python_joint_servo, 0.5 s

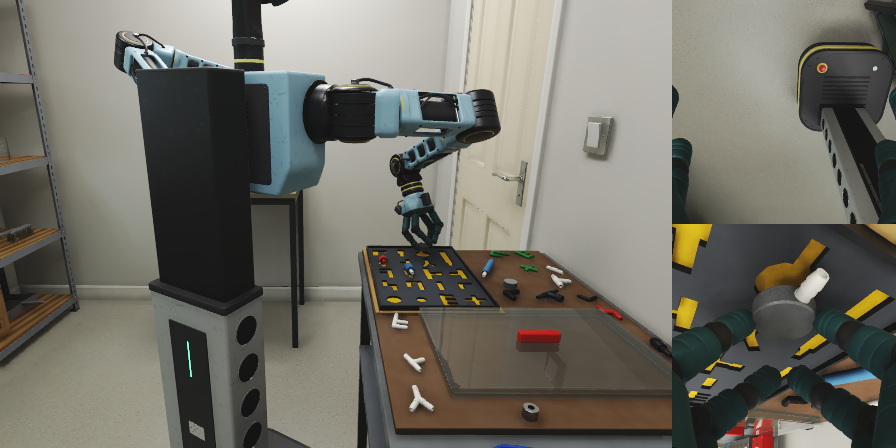R joints 91 43 -118 101 -96 92 -93, 404 -286 62, -24 -42 -87, 87 -48 0, 30, tips 19 -23 131, 19 24 131, -19 9 127, -19 -9 127. L joints -9 120 14 127 -64 75 -50, 368 300 254, 0 0 -100, 0 -100 0, 112, tips 19 66 131, 19 -66 131, -19 -66 131, -19 66 131. Torso joints 755. Base. Camera -645 -620 430, 83 49 -29, 51 -86 1
right.servo_j([1.596, 0.759, -2.062, 1.756, -1.669, 1.608, -1.621])
right.gripper.move(0.030)
right.move_thumb(0.019, -0.023, 0.131)
right.move_index(0.019, 0.024, 0.131)
right.move_middle(-0.019, 0.009, 0.127)
right.move_ring(-0.019, -0.009, 0.127)
left.servo_j([-0.161, 2.100, 0.246, 2.213, -1.109, 1.310, -0.881])
left.gripper.move(0.112)
left.move_thumb(0.019, 0.066, 0.131)
left.move_index(0.019, -0.066, 0.131)
left.move_middle(-0.019, -0.066, 0.131)
left.move_ring(-0.019, 0.066, 0.131)
torso.move(0.755)
base.move(0.000, 0.000, 0.000)

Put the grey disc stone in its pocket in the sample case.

right.servo_j([1.569, 0.746, -2.069, 1.733, -1.685, 1.583, -1.621])
right.gripper.move(0.016)
right.move_thumb(0.019, -0.014, 0.128)
right.move_index(0.019, 0.010, 0.127)
right.move_middle(-0.019, 0.010, 0.127)
right.move_ring(-0.019, -0.010, 0.127)
